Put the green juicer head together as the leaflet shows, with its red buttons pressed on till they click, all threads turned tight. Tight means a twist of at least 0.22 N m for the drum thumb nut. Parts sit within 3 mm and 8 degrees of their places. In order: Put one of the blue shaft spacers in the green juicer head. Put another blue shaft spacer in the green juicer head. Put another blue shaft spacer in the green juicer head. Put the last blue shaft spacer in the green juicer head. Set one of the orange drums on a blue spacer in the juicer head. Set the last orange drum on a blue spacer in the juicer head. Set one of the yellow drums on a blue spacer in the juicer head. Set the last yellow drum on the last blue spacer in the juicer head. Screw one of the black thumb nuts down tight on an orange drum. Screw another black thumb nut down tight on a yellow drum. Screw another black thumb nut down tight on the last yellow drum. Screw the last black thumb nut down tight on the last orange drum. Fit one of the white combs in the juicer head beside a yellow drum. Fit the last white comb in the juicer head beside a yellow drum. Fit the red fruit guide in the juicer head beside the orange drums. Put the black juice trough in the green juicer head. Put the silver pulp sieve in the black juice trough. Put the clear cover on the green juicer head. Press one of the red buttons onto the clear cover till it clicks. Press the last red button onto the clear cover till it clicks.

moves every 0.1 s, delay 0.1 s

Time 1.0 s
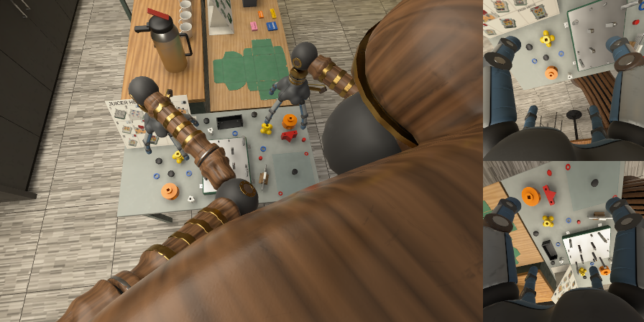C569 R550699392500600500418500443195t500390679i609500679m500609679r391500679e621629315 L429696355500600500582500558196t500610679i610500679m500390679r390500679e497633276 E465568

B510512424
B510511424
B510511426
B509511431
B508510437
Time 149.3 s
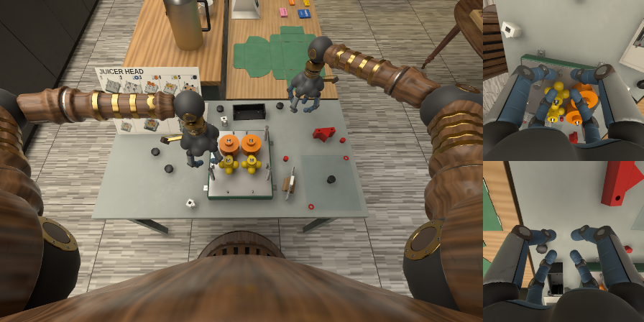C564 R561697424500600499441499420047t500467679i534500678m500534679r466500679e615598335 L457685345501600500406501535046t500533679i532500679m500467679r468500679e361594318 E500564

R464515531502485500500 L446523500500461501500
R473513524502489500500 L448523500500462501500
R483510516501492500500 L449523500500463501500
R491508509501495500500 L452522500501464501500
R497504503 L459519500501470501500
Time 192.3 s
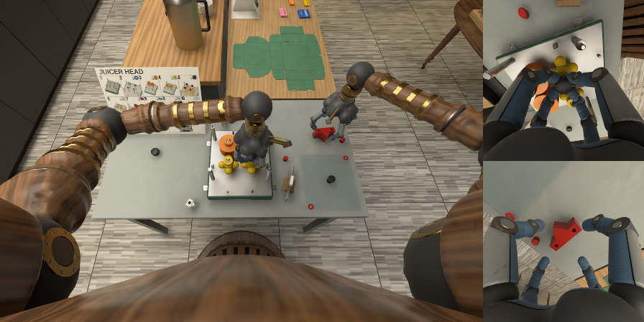C564 R597697391500600500490500599104t500438679i561500679m500562679r438500679e647602302 L510682344500600500547500412030t500524678i524500678m500475679r475500678e407621334 E500564

L499504499
L499505499
L499505500
L499505499
L499499499
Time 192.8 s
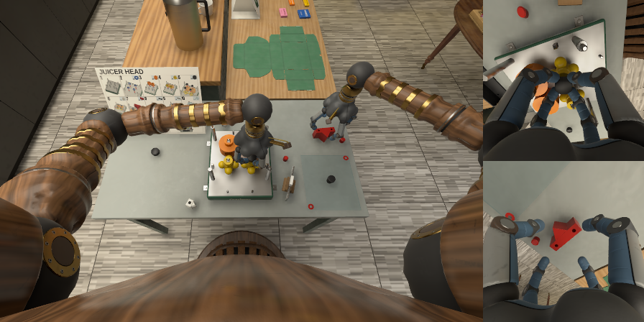C564 R597697391500600500490500599104t500438679i561500679m500562679r438500679e647602302 L510685344500600500547500412030t500524678i524500678m500475679r475500678e407622334 E500564

hold
hold
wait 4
L499500499
L499501499
L499502499
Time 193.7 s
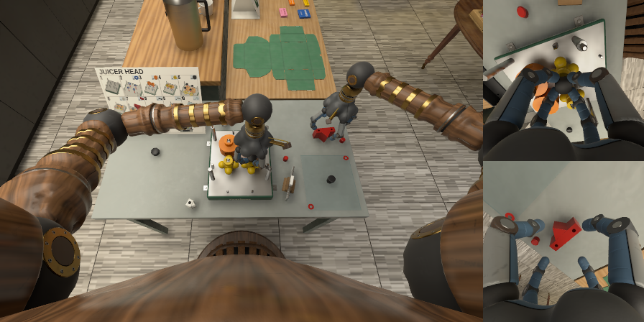C564 R597697391500600500490500599104t500438679i561500679m500562679r438500679e647602302 L510684344500600500547500412030t500524678i524500678m500475679r475500678e407622334 E500564

L499502499
L499502499
hold
L499501499
L499502499
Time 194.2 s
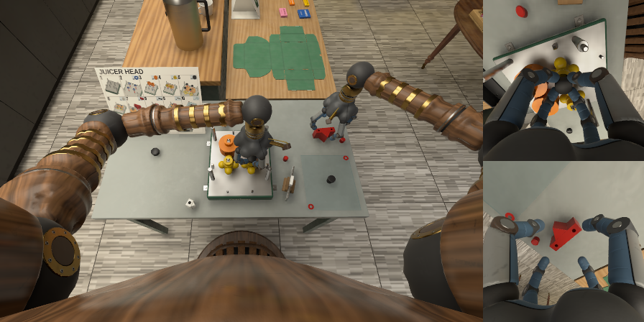C564 R597697391500600500490500599104t500438679i561500679m500562679r438500679e647602302 L510685344500600500547501412030t500524678i524500678m500475679r475500678e407622333 E500564

hold
L500501499
hold
Lt500490495i485501492m500518491r517500491
hold
L499502499
hold
L499501499
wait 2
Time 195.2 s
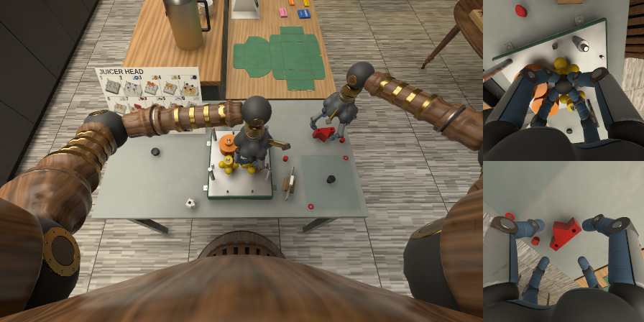C564 R597697391500600500490500599104t500438679i561500679m500562679r438500679e647602302 L510685344500600500547500412030t500524678i524500678m500475678r475500678e407622333 E500564

L499500499
L499499499
hold
L500498499
L501498499
L501499499
L500500499
L499501499
L499502499
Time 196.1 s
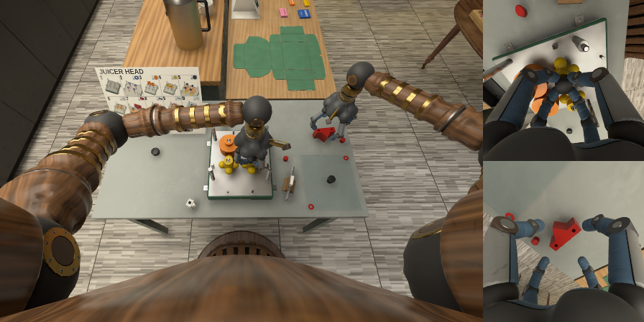C564 R597697391500600500490500599104t500438679i561500679m500562679r438500679e647602302 L510685344500600500547501412030t500524678i524500678m500475678r475500678e407623333 E500564

L499503499
hold
hold
L499502499
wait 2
L499501499
L500500498
L500500497
Lt499489495i486502493m501517491
L499498497
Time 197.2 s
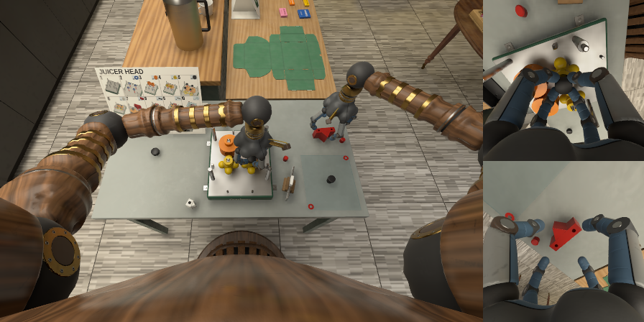C564 R597697391500600500490500599104t500438679i561500679m500562679r438500679e647602302 L510685344500600501547501412030t500524678i524500678m500475678r475500678e407623333 E500564

hold
L499500498
L499501498
L499502498
L499503499
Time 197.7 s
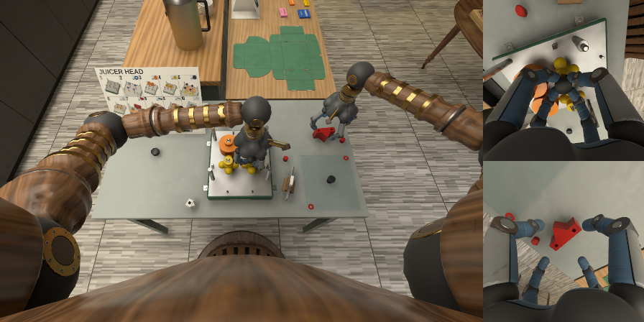C564 R597697391500600500490500599104t500438679i561500679m500562679r438500679e647602302 L510685344500600501547501412029t500524678i524500678m501475678r475500678e406623333 E500564

L499503498
L499503497
L499502498t499490495i485501492r516501492
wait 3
L498500498
L498500499
hold
L498499499t499489495i484500492m499517492
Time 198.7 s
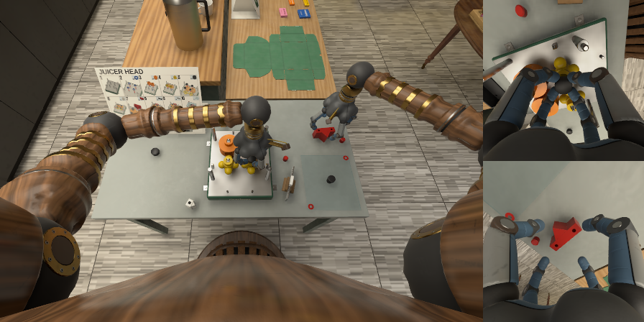C564 R597697391500600500490500599104t500438679i561500679m500562679r438500679e647602302 L509685344500600500547500412030t500524678i525501678m501475678r475500678e406623332 E500564

L499499500
L498500500
L498501499
L498502499
L499503499
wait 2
L499502499
L500500501
hold
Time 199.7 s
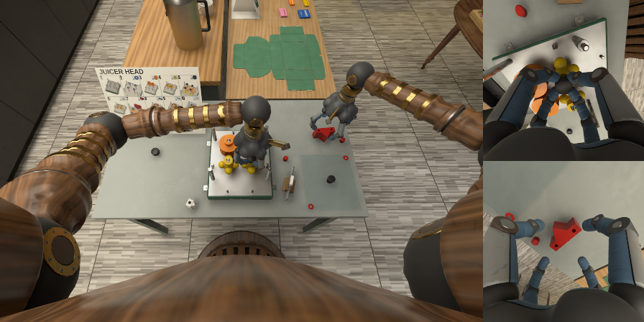C564 R597697391500600500490500599104t500438679i561500679m500562679r438500679e647602303 L510685345500600500547500412029t500525678i524501678m501476678r475501678e407623333 E500564

L501500500
L501499500
L500499499
L499501499
hold
